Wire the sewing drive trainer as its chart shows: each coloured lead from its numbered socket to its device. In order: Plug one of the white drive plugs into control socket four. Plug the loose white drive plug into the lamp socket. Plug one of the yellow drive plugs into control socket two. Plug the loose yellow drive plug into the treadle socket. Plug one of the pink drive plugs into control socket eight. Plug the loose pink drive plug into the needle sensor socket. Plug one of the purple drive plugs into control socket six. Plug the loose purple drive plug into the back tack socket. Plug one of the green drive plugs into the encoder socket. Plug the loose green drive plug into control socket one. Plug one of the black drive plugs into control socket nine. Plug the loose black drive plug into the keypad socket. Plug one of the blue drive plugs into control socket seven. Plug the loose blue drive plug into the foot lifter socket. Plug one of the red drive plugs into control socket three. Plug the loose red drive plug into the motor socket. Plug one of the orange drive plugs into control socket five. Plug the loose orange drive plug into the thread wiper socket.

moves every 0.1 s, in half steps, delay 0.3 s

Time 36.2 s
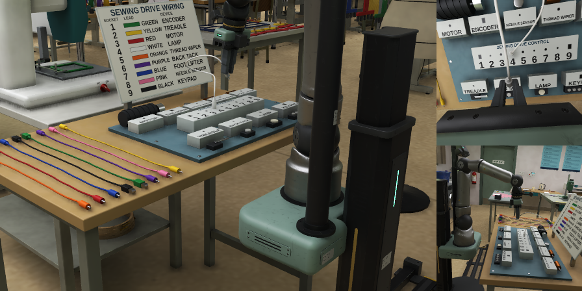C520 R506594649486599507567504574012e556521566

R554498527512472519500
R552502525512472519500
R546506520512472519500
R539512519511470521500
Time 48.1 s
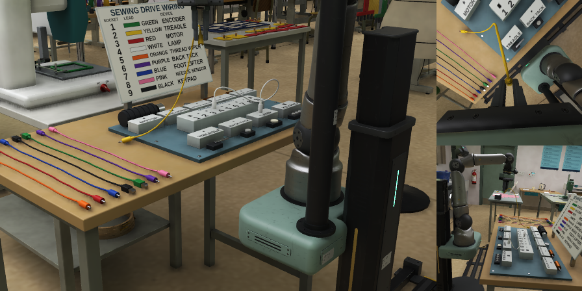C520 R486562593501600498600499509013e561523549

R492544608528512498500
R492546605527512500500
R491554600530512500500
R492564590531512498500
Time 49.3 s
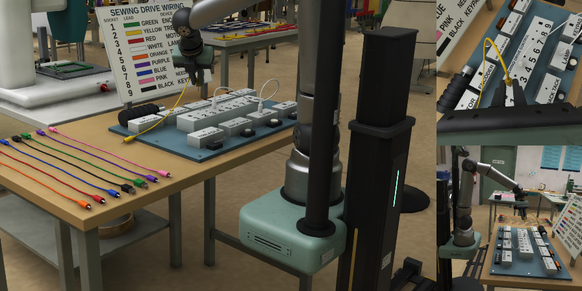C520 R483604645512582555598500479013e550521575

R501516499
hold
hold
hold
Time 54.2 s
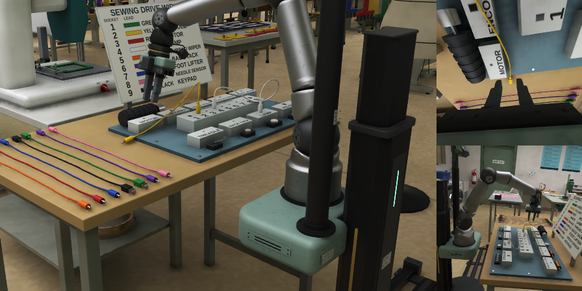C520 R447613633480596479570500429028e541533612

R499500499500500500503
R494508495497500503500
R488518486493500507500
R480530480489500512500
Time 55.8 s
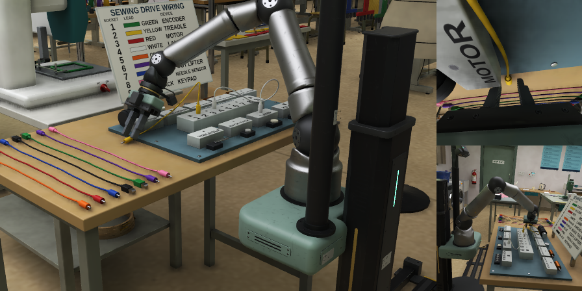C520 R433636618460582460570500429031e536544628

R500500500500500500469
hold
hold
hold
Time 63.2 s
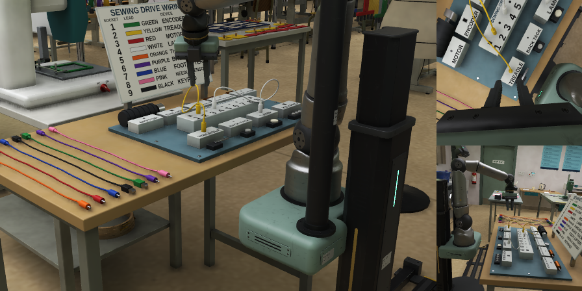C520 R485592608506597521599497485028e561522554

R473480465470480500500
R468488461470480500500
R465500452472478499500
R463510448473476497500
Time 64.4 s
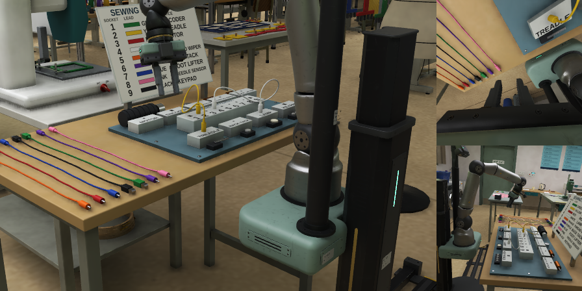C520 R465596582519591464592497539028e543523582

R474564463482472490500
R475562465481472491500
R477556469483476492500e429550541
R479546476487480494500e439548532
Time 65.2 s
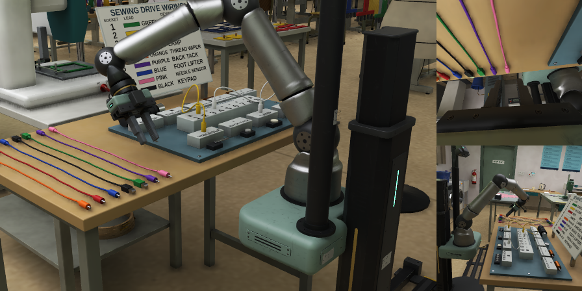C520 R455621567548576455569499572028e511541603

hold
hold
R510506492495500493503
R520514483491502489500
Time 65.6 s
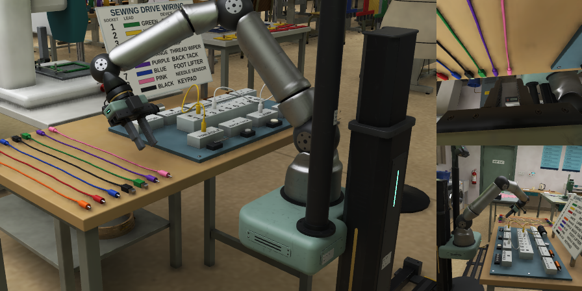C520 R454623566550574455567500575028e507544604

R528526474486502485500
R535532470483502482500
R530536473486502485500
R526534477492502490500
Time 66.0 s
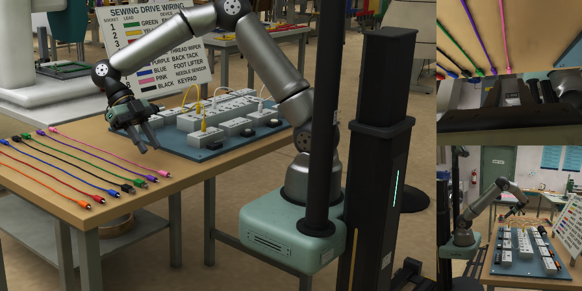C520 R457625564553569452567500574031e506545605

R519536482496500496500
R515532486497500497500
R508520494
hold
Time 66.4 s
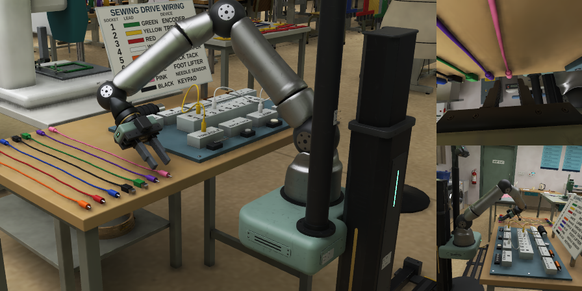C520 R463633558559559445568500573031e503549608

hold
R497500500500500500469
hold
R500500500
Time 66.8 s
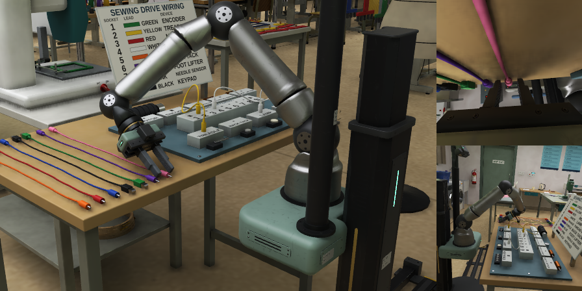C520 R465637557560558445568500573031e502551608

hold
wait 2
R504480498501500501500
R510456495503502503500
R516432491506504505500
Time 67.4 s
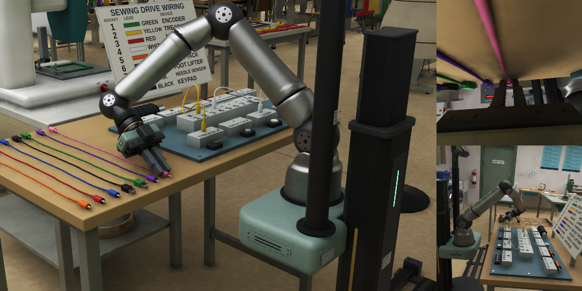C520 R465637557560558445568500573013e501551608

R521418489509506508500
R525406487512508511500
R525402487513508512500
R526402486513510512500
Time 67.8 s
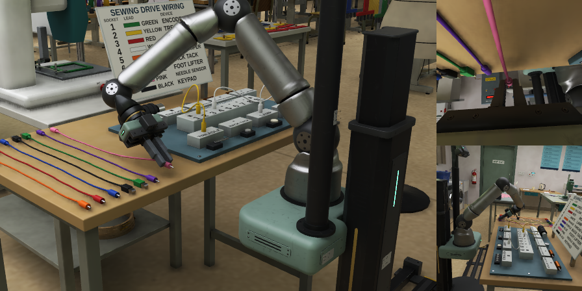C520 R467628555557561445569500572013e508544605

R525402485513510512500
R526402486513508512500
R526402486513508512500
R526400486515508511500
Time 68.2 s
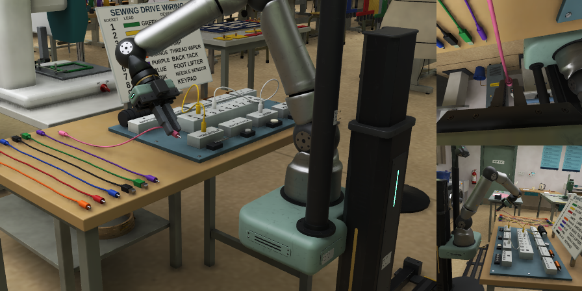C520 R472606553547572448574499567013e528529591

R528402487515510511500
R526402489515510511500
R528402493516510509500
R530406511519510512500e548502438
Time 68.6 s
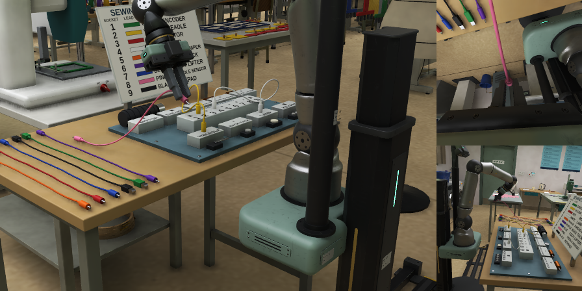C520 R478584549536581454579500562013e546522574

R536416535522512514500
R535446566523514513500
R533476592523512510500
R530500605522510509500
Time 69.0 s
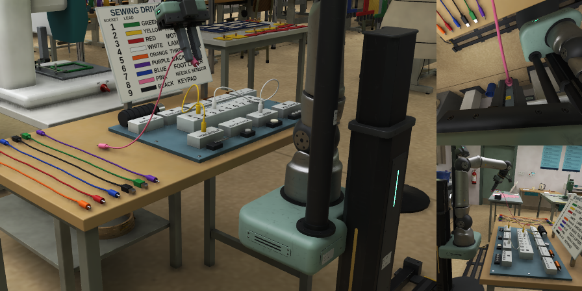C520 R484562549525590463584500555013e559521559

R526516609522510509500
R523526609520510507500
R523528609517510508500
R522526611517508508500
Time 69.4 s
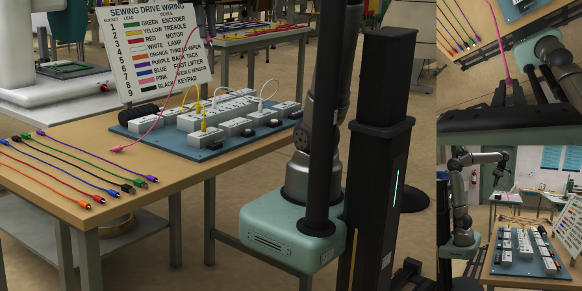C520 R492555567513597477589499547013e566523550

R522526611519508509500
R523528609520510507500
R524528611520510507500
R523528612519508506500
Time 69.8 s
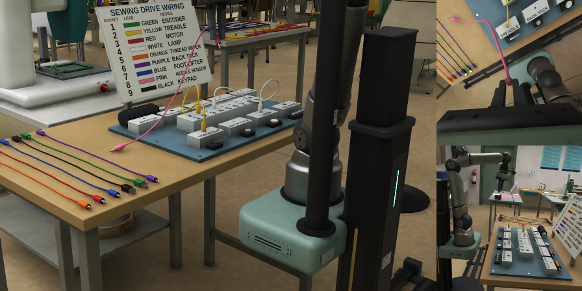C520 R497560591505599490592499540013e567524548

R523526609519508506500
R523526609520510505500
R524526611520510505500
R524526611520508505500
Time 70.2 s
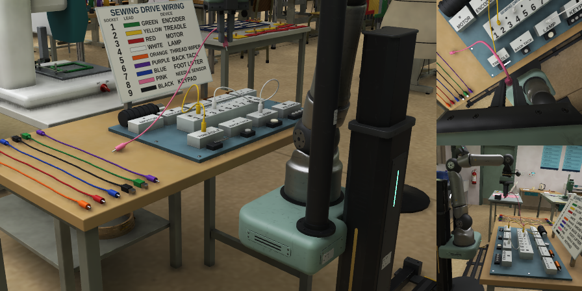C520 R503566614499600503594500533013e566523550

R524526611520508505500
R524526611521510503500
R523526609519510503500
R524526608520508505500
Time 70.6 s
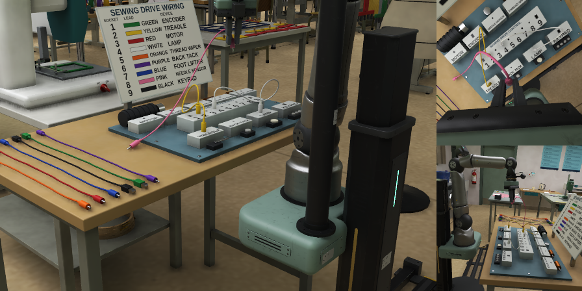C520 R508571638496598518597499526013e564522555

R524530611521508503500
R523540604521510503500
R521554597523512504500
R515574570524510506500
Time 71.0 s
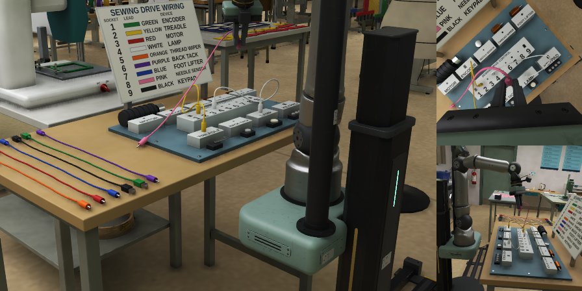C520 R514576662495595532598499518013e560521564

R508594545522510506500
R501604523520510505500
R499604510519508503500
R497590500
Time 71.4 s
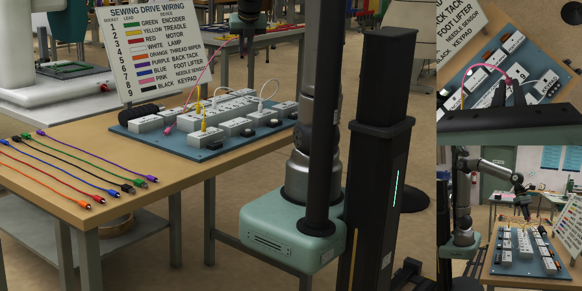C520 R519587682495588548599500510013e558521572

R497576497
R499554499
R499532499
R499516499
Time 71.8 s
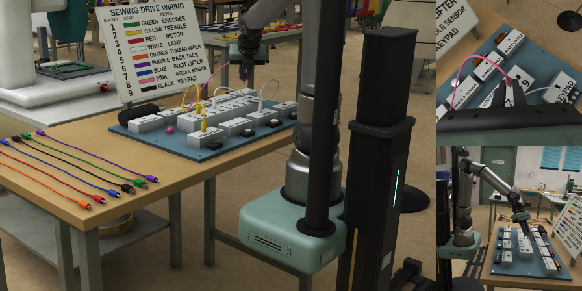C520 R520608685496581558600501504013e556521577

hold
hold
hold
R500508500500500503500
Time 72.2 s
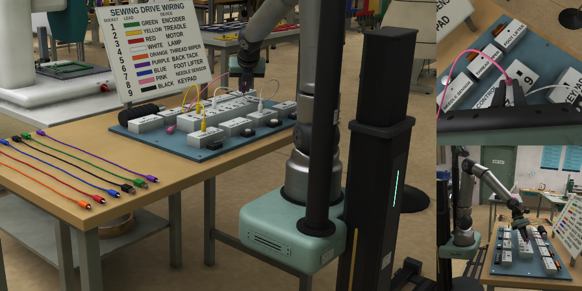C520 R519616685496581558600501504013e554522581

R499516501
R500518503
R500516500
R500516500
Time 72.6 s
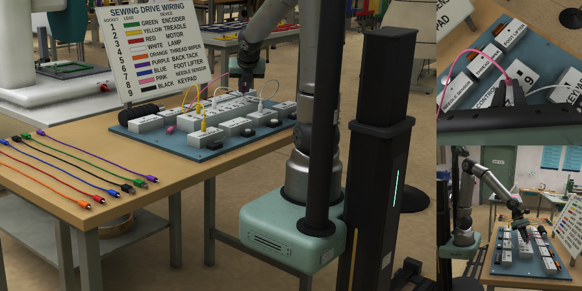C520 R519617685496581558600502505013e554522581

R499518501
R499520499
R499522499
R499526501
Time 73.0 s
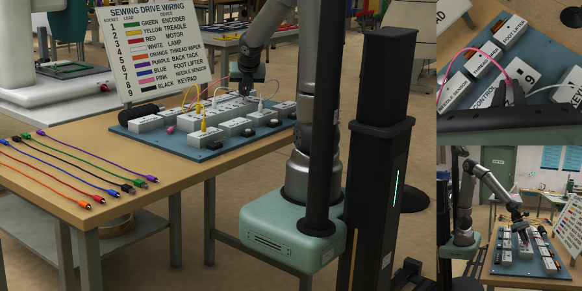C520 R519620685495581559600503504013e554522583

R499528501
hold
hold
R500520500497500500500
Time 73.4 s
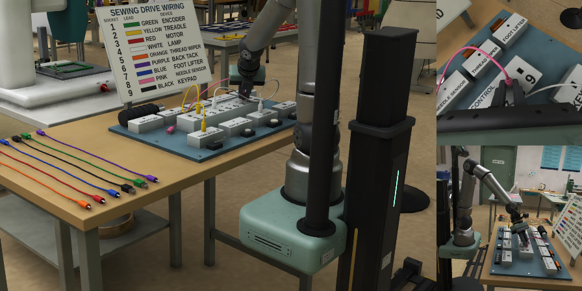C520 R519622685495580560600502504013e553522584

R500514500504500501500
R499508501510500501500
hold
R499512501
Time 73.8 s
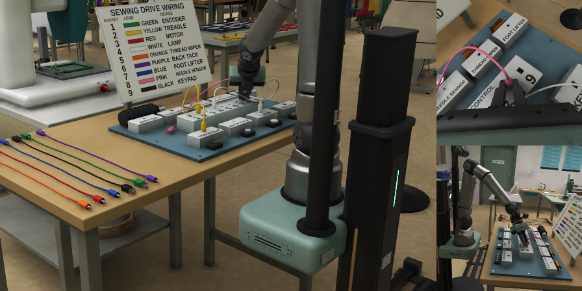C520 R519622685495579561600503505013e553522584

R499516501500500500500
R499522501
hold
R499522501
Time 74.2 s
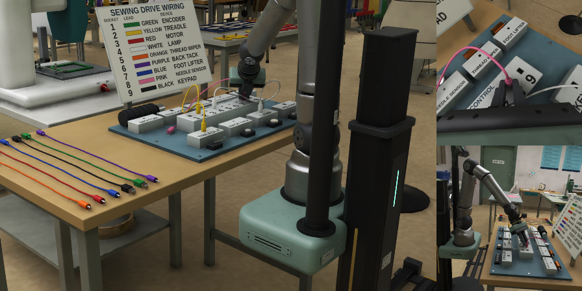C520 R519623685495576565600502505013e553522583

hold
hold
R499510501
R499500501
R499498501
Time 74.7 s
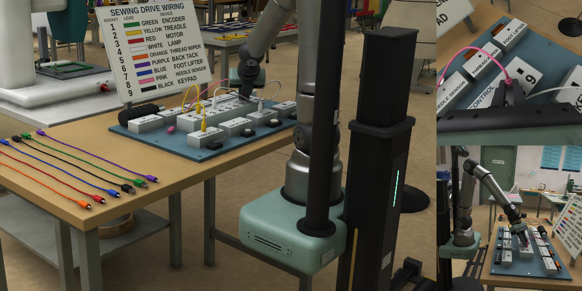C520 R519623685495575566600502505013e553522583

R499498501499500501511
hold
R500498500
hold
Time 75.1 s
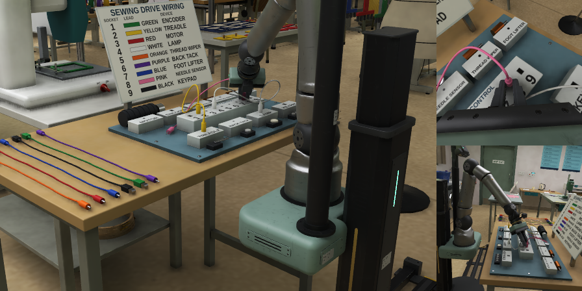C520 R519623685495576564600502505013e553522583

R500498500
R500484500
R503466500500500497500
R503446500496504496500
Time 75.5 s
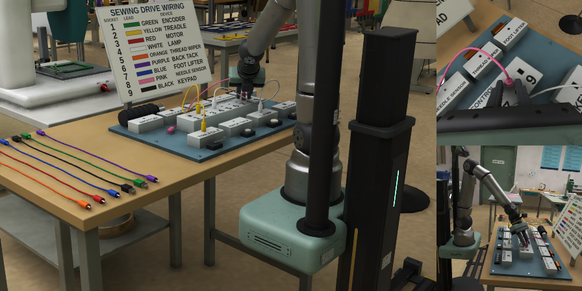C520 R519622685495576564600503504024e553522583

R503432500491510498504
R504420496483516501500
R501414493476522503500
R494416489473524503500
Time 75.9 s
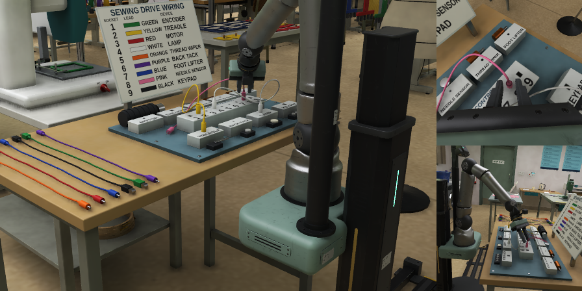C520 R520615685497577564600501503024e555521579

R488422484472524504500
R476436473472524504500
R460452464471522506500
R442468454472522507500
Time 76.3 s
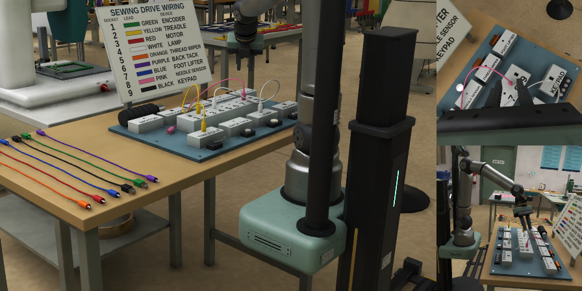C520 R519596684505586550599502488028e556521576

R428484443471520509500
R417498436471518511500
R414508437471518511500
R416520435471518511500
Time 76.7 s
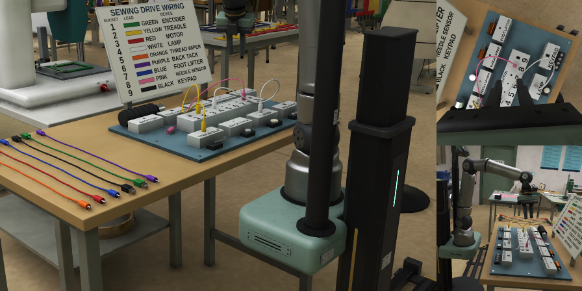C520 R511585676507595529595502470028e553522581

R420536439470516513500e482508532
R428552446470516516500
R437566454470514516500
R447576460474512514500
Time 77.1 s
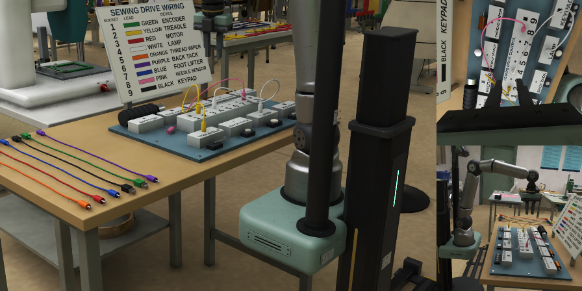C520 R492586661501600506590502456028e548523587

R460576470477510514500
R473560479484506512500
R484540488490504508500
R491520495495502503500
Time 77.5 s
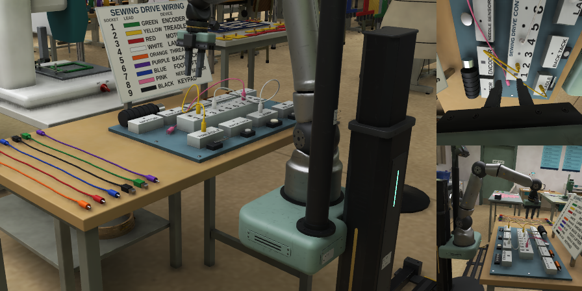C520 R478600651490598485585500447028e544525594

R497506500
hold
hold
R495514490497498503503
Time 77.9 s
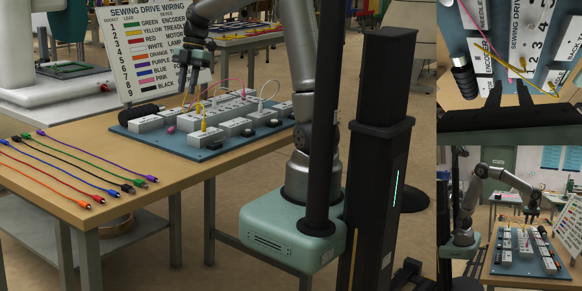C520 R473610647484596476583500444028e542527598

R486530480496498504500
R477546469493498505500
R471556458489496506500
R471560458490496508500
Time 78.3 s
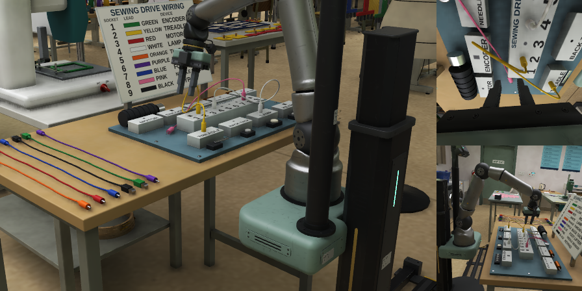C520 R472612646482595475583501444031e542527598

R474556460493498505500
R478548467495498503500
R480550469495498503500
R475566462
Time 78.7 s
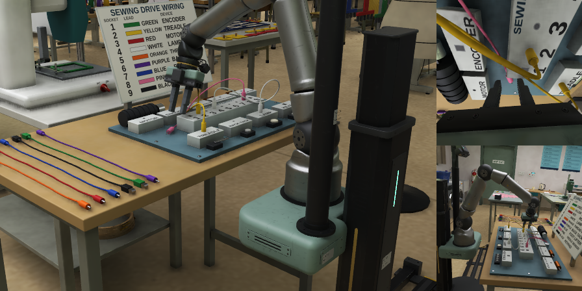C520 R466624637479592468584501446031e539528601

R494502500500500500500 B500500500
hold
hold
hold
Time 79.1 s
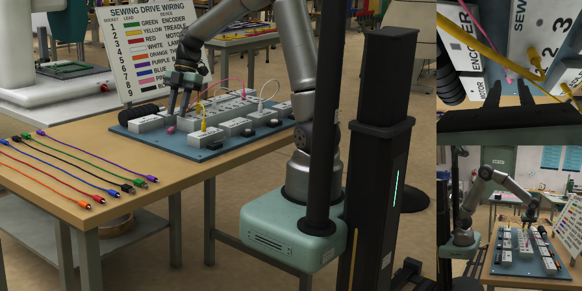C520 R466624637480592467585499447031e538529602

hold
R500500500
hold
R500496497
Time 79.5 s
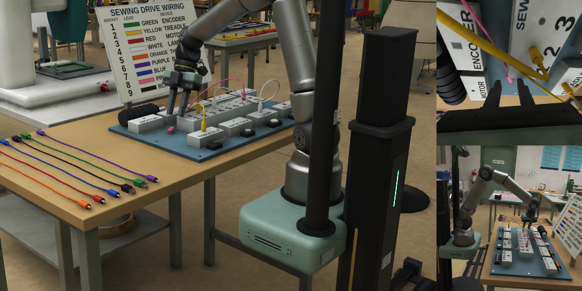C520 R465624637479592468585500447031e538529602

R492492485499502501500
R484492473497502503500
R483504471497502503500
R486518477
R494532489499502501500
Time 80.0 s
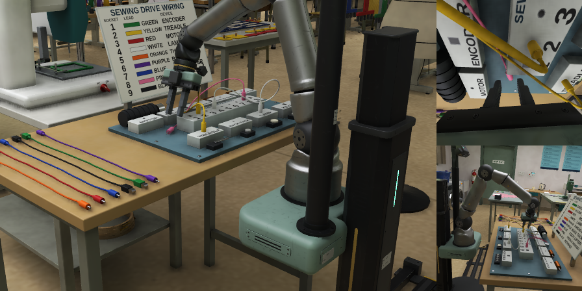C520 R464623635478592467584500446031e538529602

R499540499
R502540504
R500532503
R501516501
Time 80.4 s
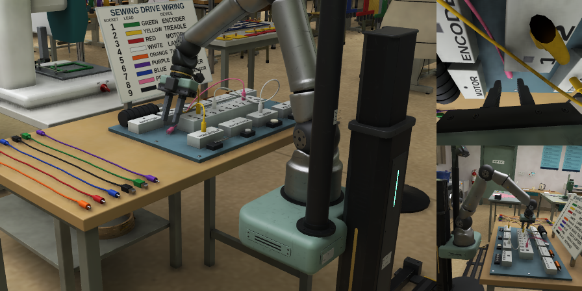C520 R462628631477591466583501445031e537529601

R501506501
hold
R500500500
R500500500500500500469
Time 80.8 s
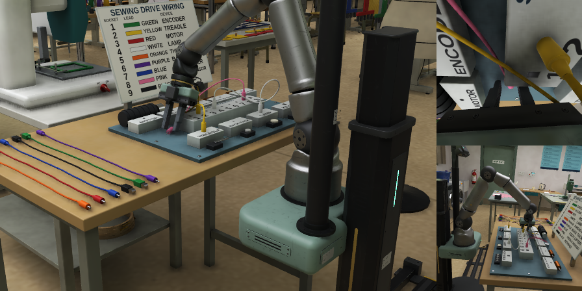C520 R462634631476591466583501445031e535530604

hold
R500500500
hold
hold
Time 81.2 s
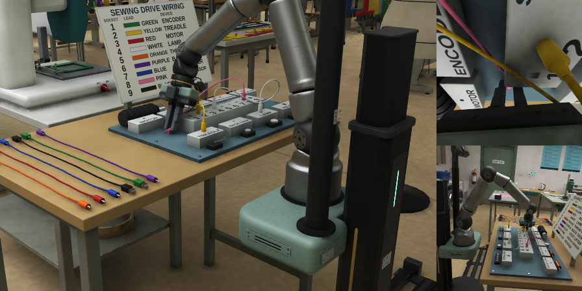C520 R462634631476591466583501445013e535530605

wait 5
R493496483
R485494465
R484498461
R485504468500500500518
R490504481
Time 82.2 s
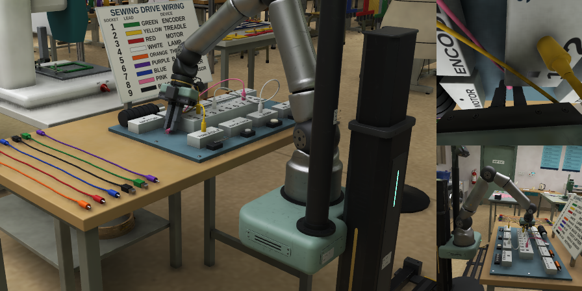C520 R461634630476591466583501445012e535530604

hold
hold
hold
hold
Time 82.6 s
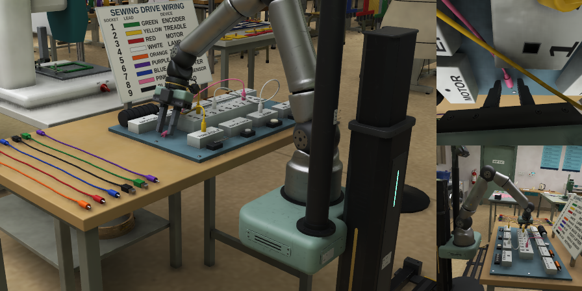C520 R458634623477591466583501445030e534530601

hold
R500498503496500502500
R500494503493500505500
R500490506489500506500
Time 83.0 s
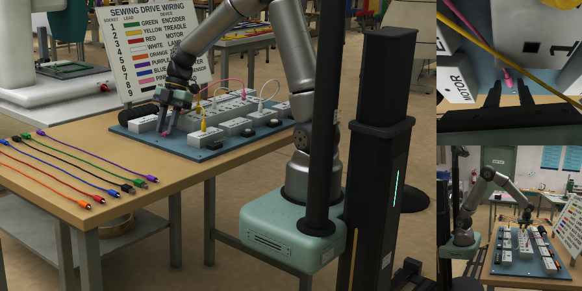C520 R458634623477591466583501445030e534530601

R502488507488500508500
R502490507491500508500
R500492503492500506500
hold
